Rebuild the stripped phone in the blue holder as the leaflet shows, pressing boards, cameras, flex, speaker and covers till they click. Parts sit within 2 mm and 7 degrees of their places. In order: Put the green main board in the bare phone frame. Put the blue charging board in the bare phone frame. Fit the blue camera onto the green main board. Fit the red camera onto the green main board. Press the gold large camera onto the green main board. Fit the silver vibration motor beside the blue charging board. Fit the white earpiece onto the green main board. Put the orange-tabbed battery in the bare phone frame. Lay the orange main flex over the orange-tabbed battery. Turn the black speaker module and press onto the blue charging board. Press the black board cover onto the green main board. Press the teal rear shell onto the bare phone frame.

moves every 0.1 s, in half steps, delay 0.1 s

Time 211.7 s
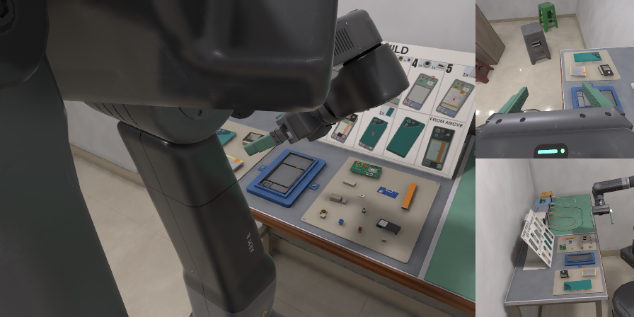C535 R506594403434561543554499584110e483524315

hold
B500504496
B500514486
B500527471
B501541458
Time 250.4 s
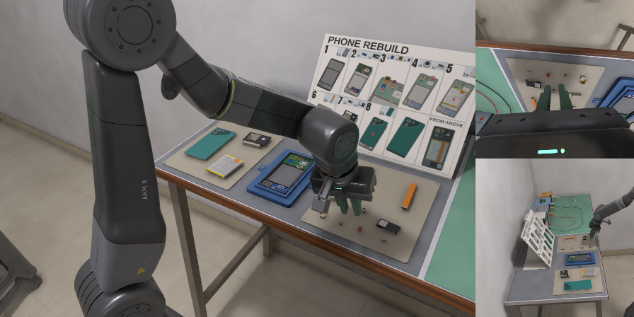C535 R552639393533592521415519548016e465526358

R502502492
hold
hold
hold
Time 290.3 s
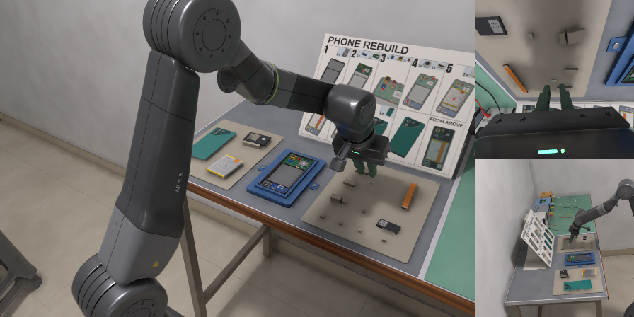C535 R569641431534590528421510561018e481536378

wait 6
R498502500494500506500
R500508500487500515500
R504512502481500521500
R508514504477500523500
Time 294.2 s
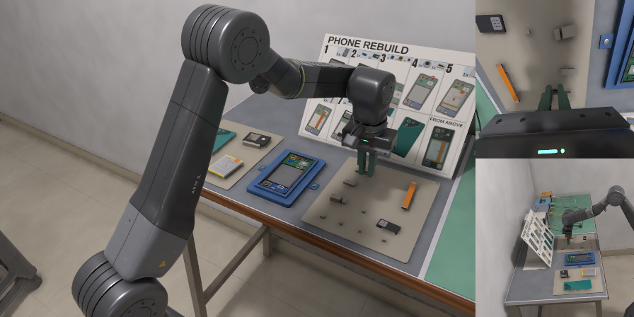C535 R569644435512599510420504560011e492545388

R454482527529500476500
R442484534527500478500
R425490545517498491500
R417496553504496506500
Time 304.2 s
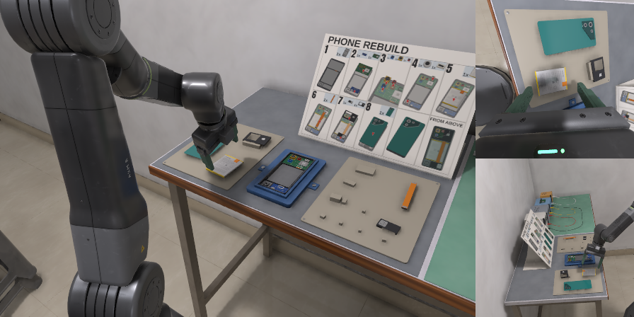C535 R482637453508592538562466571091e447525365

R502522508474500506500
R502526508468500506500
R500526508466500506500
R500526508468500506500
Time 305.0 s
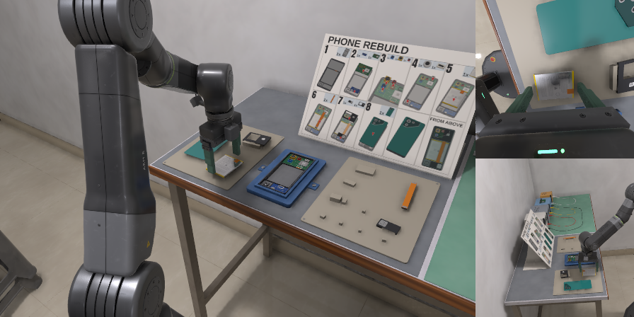C535 R482647456500600499563501577091e452533389

R500508498
R500506498
R500504498
hold
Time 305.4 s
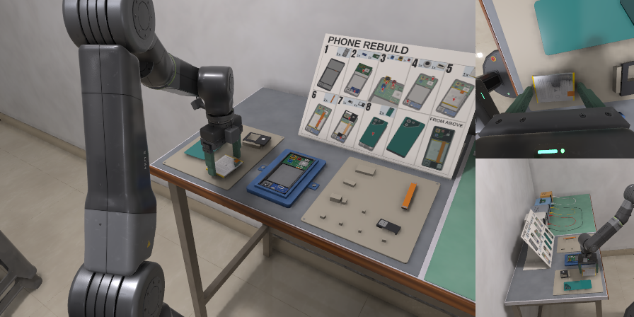C535 R482648456500600499563501577091e452533390

hold
hold
R500498498500500500487
hold
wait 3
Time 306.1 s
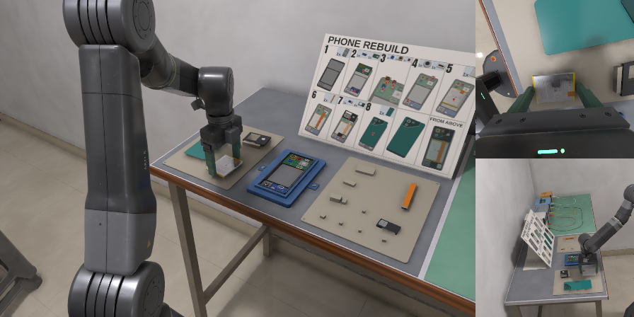C535 R482649456500600499563501577080e452533390

hold
R500500498500500500496
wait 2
R500492498
R500484498502500500500
R506476496512498497500
R512470493522496495500
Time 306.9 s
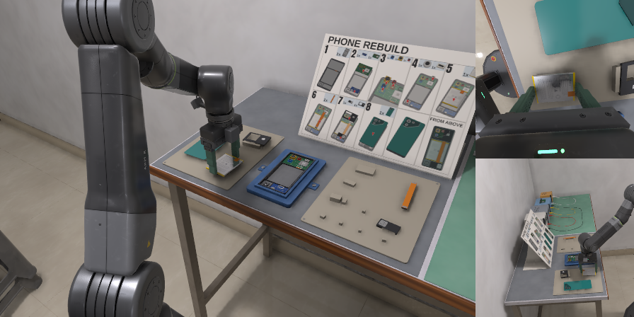C535 R482647456500600499563500577080e452533389

R521464489529496490500
R531464484533498488500
R549466479537498488500
R567470474533498486500
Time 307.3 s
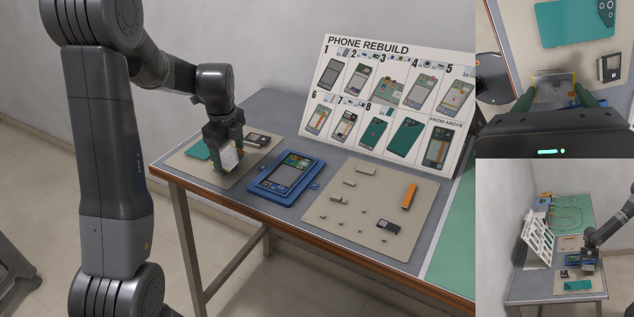C535 R488640454507597523561478576080e450527372

R586482467519498485500
R598496462503500488500
R594510466484500495500
R582520469468500500500
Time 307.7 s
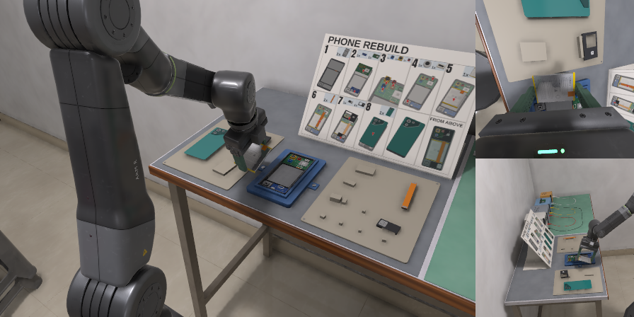C535 R507637447515593533557465574080e455527370

R565524476460500502500
R549522481462500504500
R533520486470500506500
R519516491478500503500
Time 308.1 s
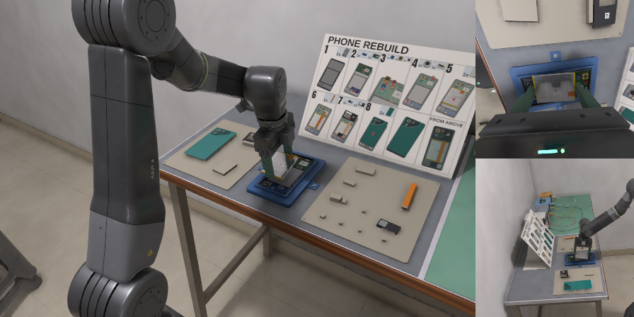C535 R520642442512599507558487581080e463532382

R508508496488500501500
R502502498
hold
hold
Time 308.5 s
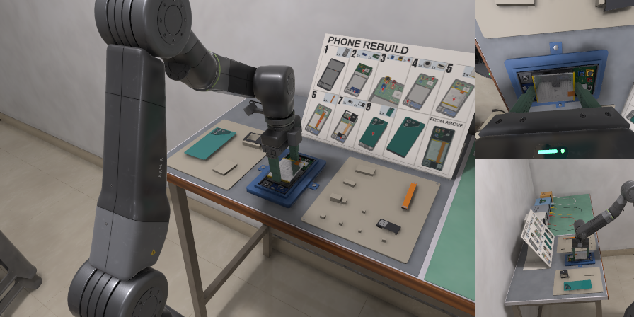C535 R522644442511599500558494581080e465533384

hold
R498498498
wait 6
R500502498
R500508498500500502500
R500510498
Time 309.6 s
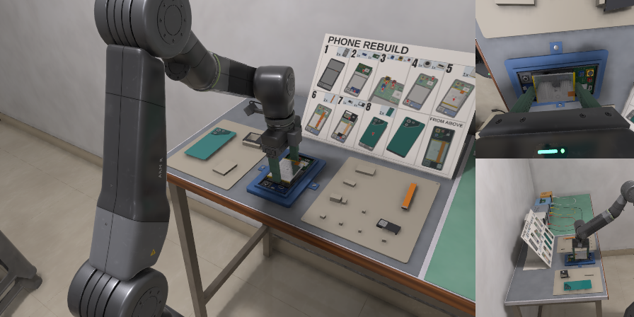C535 R522644442511599500558494581080e465533385

R500506498
R496502498
R492500498
R494500498500500506500
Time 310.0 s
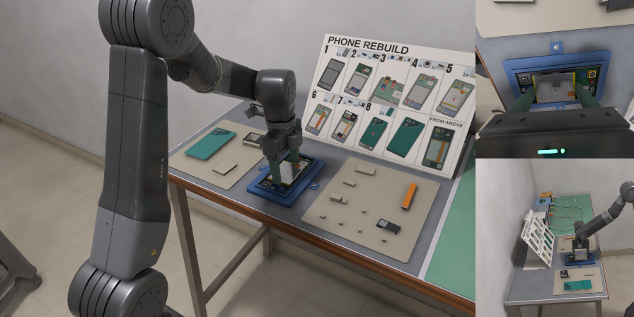C535 R521646442510600500558494581080e465534385

R496502498499500512500
R500504498499500514500
R500504498499500512500
R498500498500500508500
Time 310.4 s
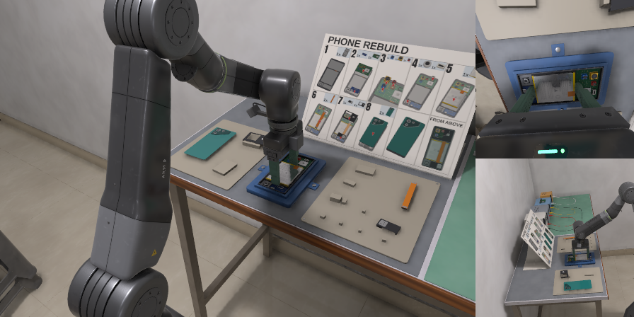C535 R521647442503600499558499581080e467535387

hold
R500498498
hold
hold
hold
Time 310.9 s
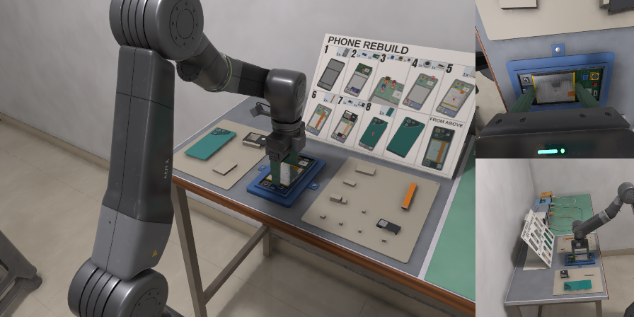C535 R521647441500600499558501581080e469535387

R498498498500500500510
R498498498500500500506
hold
hold
hold
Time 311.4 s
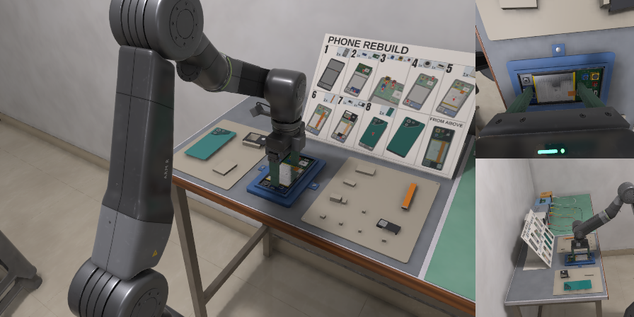C535 R521647441500600499558501581086e469535387

hold
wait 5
R500488498
R500478498500500498500
R506472496510498493500
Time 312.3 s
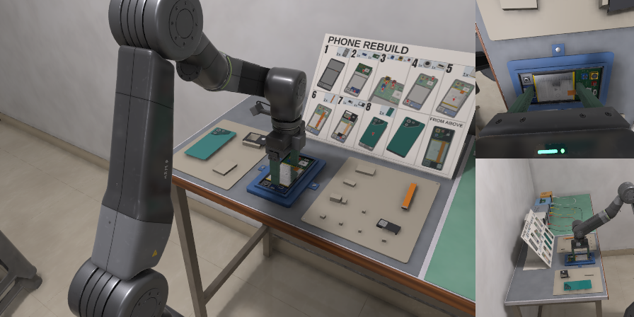C535 R521645441500600499558501581086e468534386

R516470493519496487524
R531466486527498482500
R545464481529500478500
R564462472529500476500
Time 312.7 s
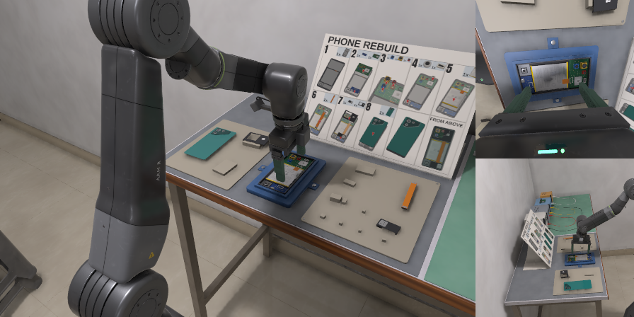C535 R526639440510599514556483581107e465531379

R580462467526500474500
R596470462519502477500
R604480460509504481500
R608490459499502486500
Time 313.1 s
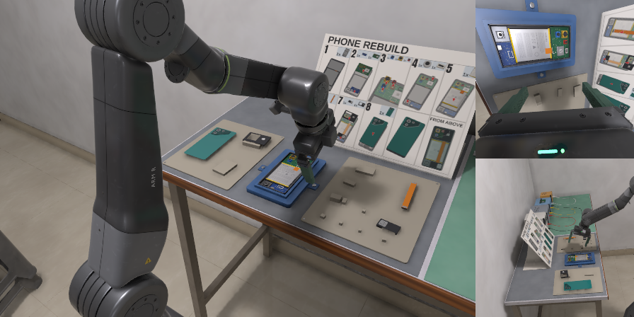C535 R544632433526592530552461576110e465528370

R608496457495502490500
R608502457494502492500
R606506458492502494500
R604508460492500494500
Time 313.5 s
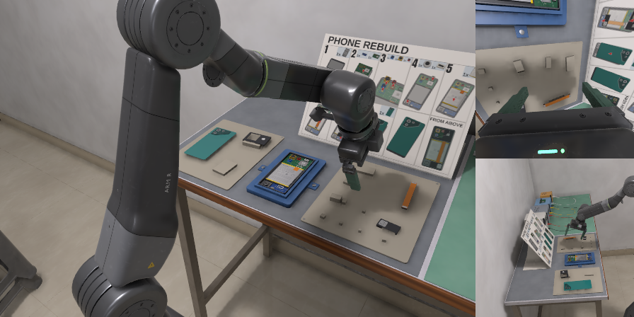C535 R567632424532591526550460577110e475532372

R596510462494498492500
R574510469497498490500
R549508479499498490500
R523502491
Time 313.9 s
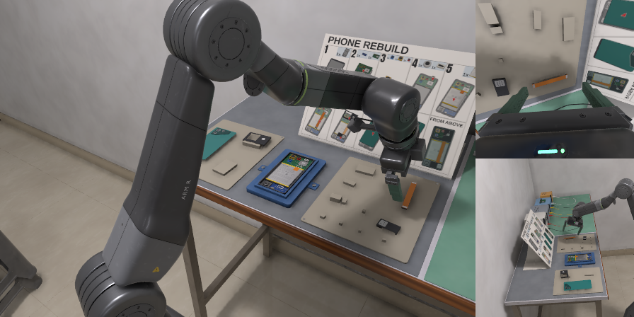C535 R587635416537590524547460579110e489538374

R506500498
R498498498500500498500
hold
hold
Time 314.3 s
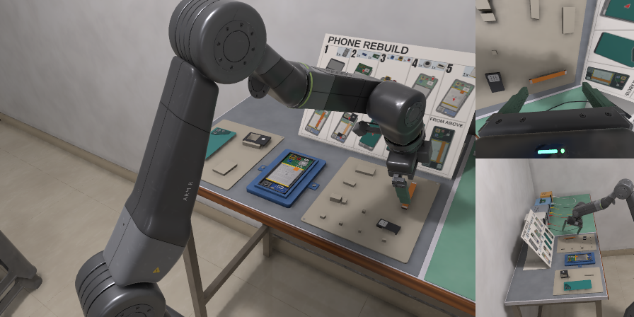C535 R588635416538589524546459579110e489538374

hold
R498500500
R496500502
hold
hold
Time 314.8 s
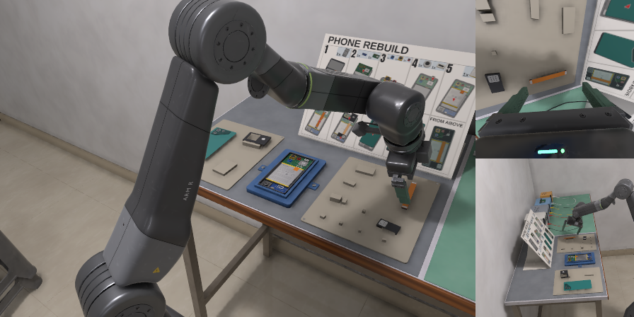C535 R588635416538589524546459579110e489538374

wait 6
R498496498
hold
hold
hold
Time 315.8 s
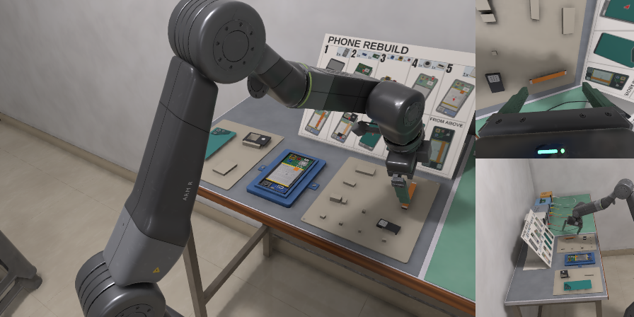C535 R588635416538589524546459579110e489538374

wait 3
R498506500494500508500
R500516500487500519500
R504526502484500527500
R506530504482500529500
R506530504480500531500
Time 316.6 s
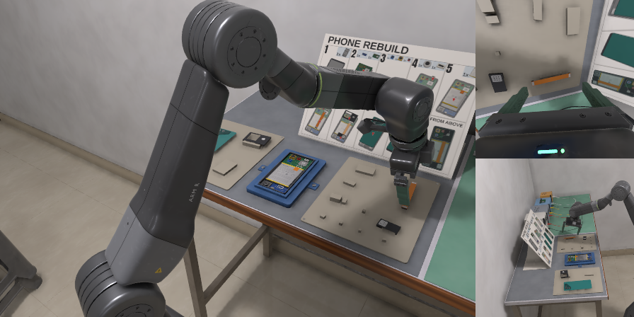C535 R589639417525596515551474582110e498544379

R504528504480500531500
R502524502484500527500
R500520502487500521500
R498516500493500512500
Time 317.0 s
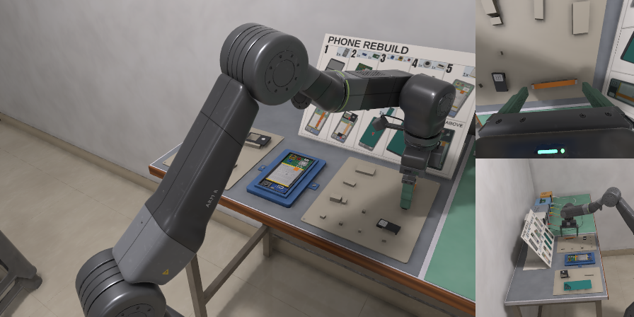C535 R590645417504600502554497584110e508555386

R498514500
R498508498
R498506498
hold
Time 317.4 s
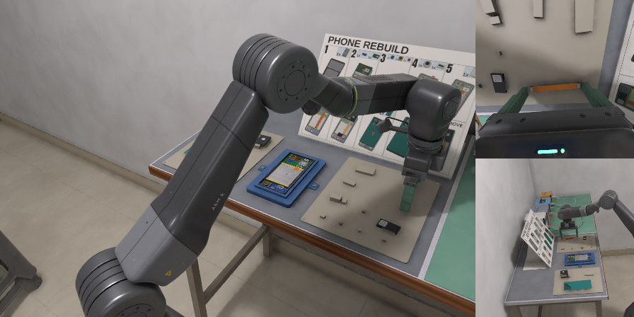C535 R590648417500600500554500584110e509557386

R498500500
hold
hold
R498498500500500500486
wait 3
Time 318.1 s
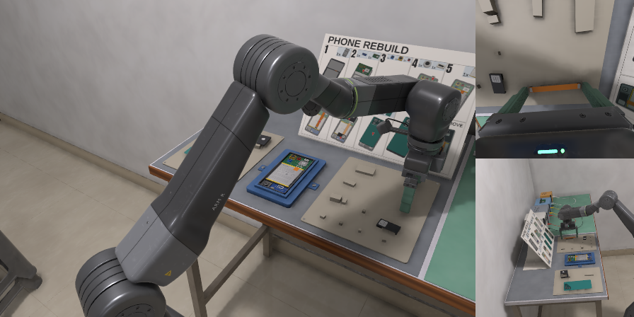C535 R591649417500600500554500584110e510557386

hold
hold
hold
R496498500500500500493
R496498500500500500504
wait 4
R498490498
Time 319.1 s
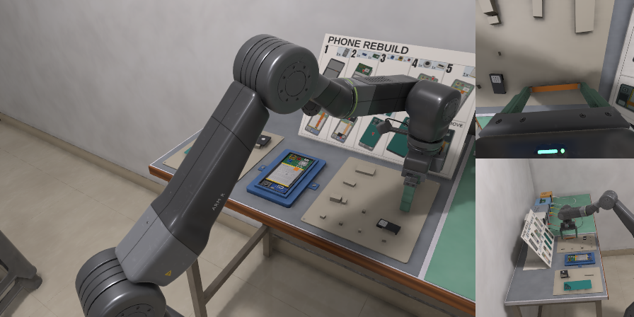C535 R590649417500600500554501584102e509557387

R496482498500500498500
R490476503506502492500
R482470505511502483500
R469464510517504475500
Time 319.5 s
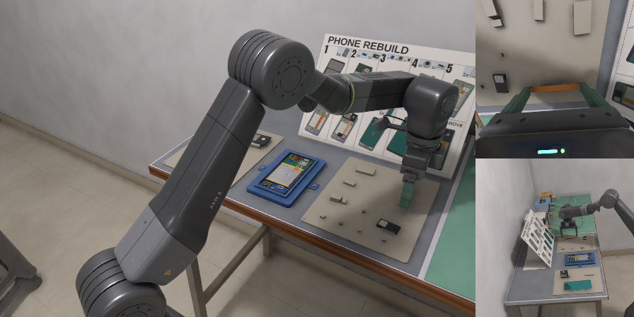C535 R589645418504600502555496584102e507555385

R455462515520506471500
R439464520522504471500
R425464523525504474500
R411470527523502481500
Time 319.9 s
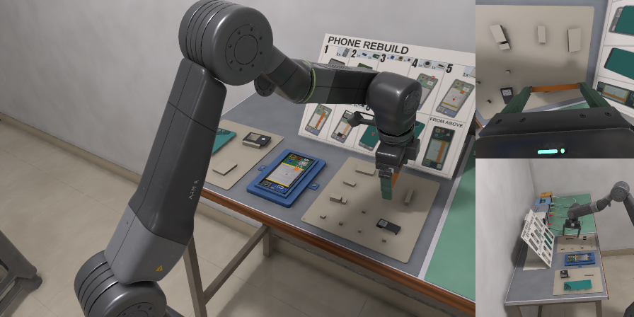C535 R577637422526595519554470579102e487538377

R402478532519502487500
R396488534514500497500
R394496534506500506500
R394506534497498514500
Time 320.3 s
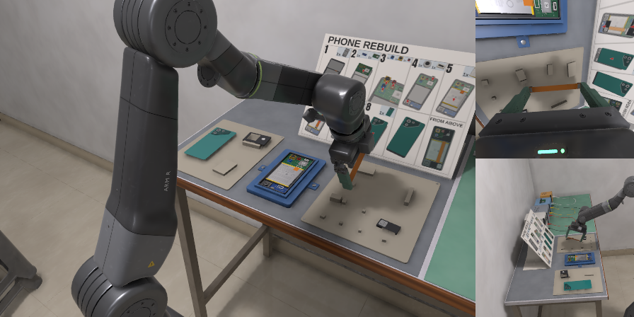C535 R558634428531591528552459575102e474532373

R394514534489498521500
R402522532481498525500
R411528527476496528500
R425530523474498528500
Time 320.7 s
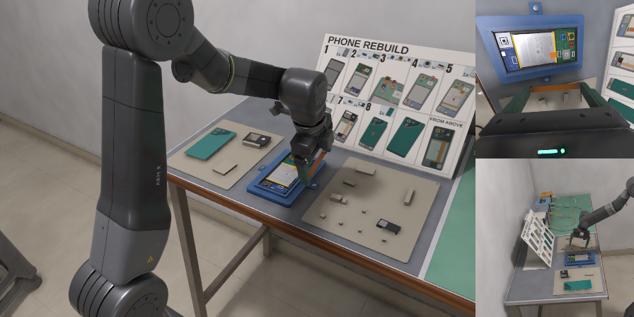C535 R534639436514598517557478579102e467531376

R439530520473498524500
R457526515479500517500
R472520508485500513500
R486510501
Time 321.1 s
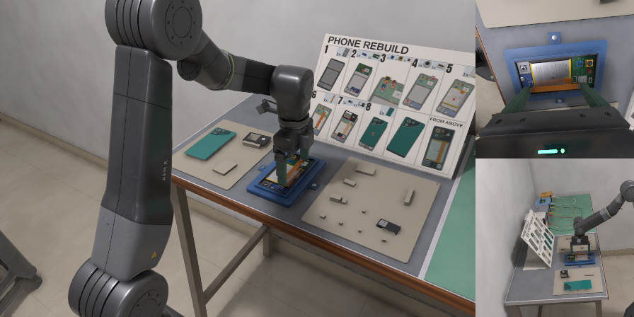C535 R525644439502600502558497581102e468533383

R494502500498500502500
hold
hold
hold
hold
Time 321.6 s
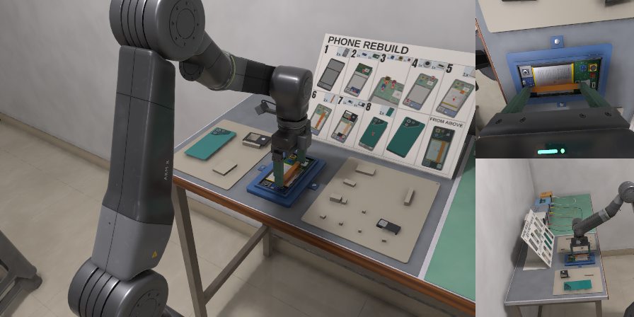C535 R524645440500600500558500581102e469535385

R500498498
R502500498
hold
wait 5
R500502496
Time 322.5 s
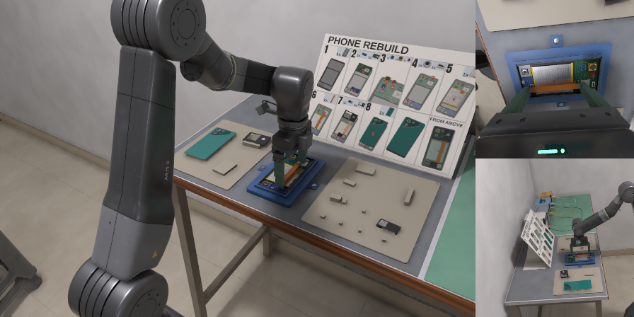C535 R524645439500600500558500581102e470535386

R500506496498500500500
R500508498
R498506500
R498502498
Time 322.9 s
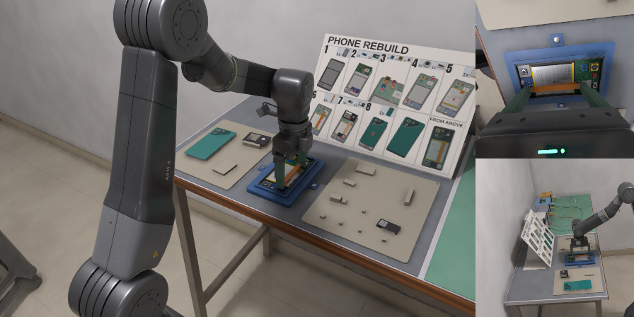C535 R525647439500600499558501581102e470535387

hold
hold
R500502498
R500506498
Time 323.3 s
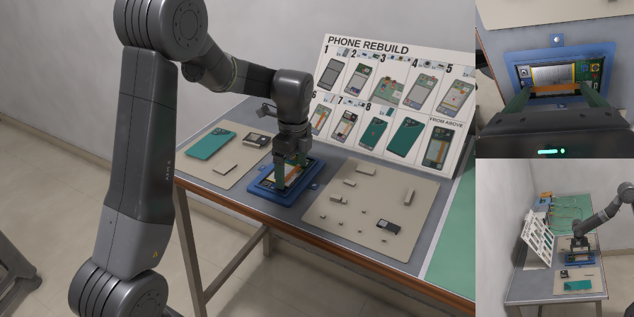C535 R524647439500600499558501581102e470535386

R498510498
R498514498
R498520498
R498526498
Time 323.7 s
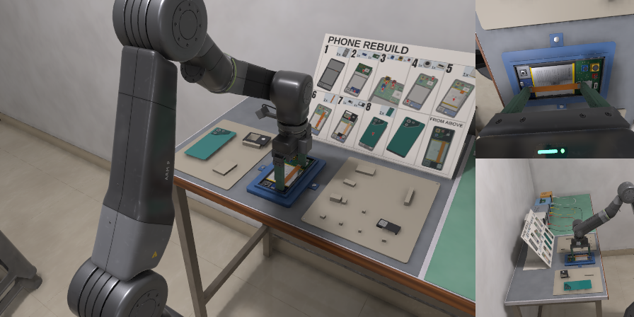C535 R525647439500600500558500581102e470535387

hold
hold
R498516496
R498506496496500502510
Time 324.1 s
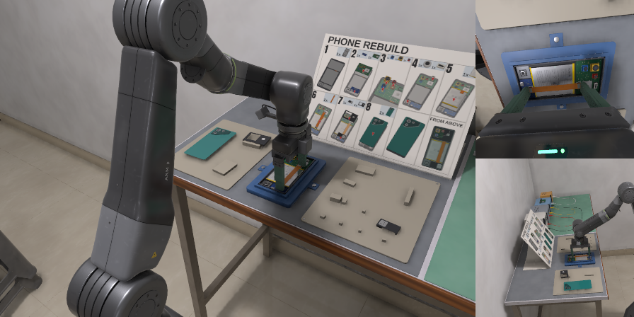C535 R525647439501600501558499581102e470535387

R498504496496500502504
hold
hold
hold
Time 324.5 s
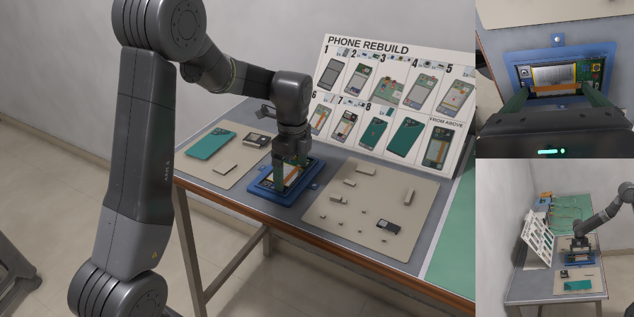C535 R524647439501600500558499581106e470535386

hold
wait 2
R500494498
R500480498500502500500
R504472494508508496500
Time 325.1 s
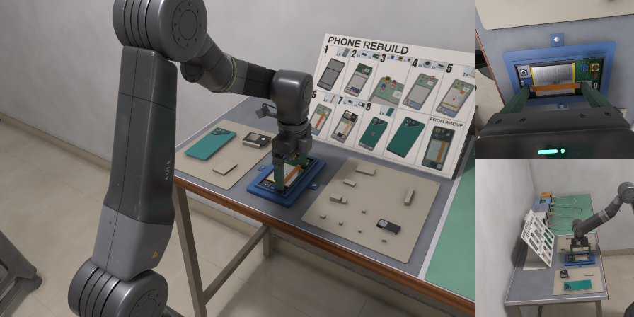C535 R525646439501600500559500581106e470535385

R505470488515514491460
R511470483521520487460
R517472481523526487460
R521474475523528489460
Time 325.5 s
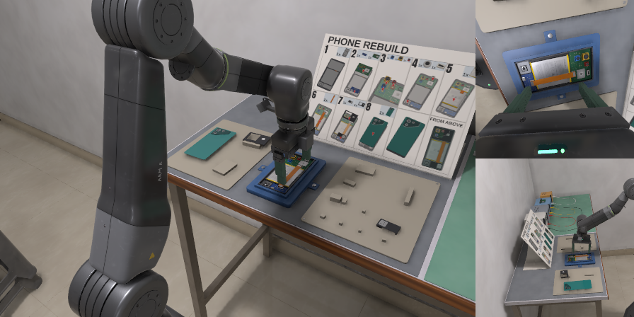C535 R527640436510599513569484571074e465530376

R524478472523530491479
R526480468521532491500
R530482466518534493500
R530486466516534495500
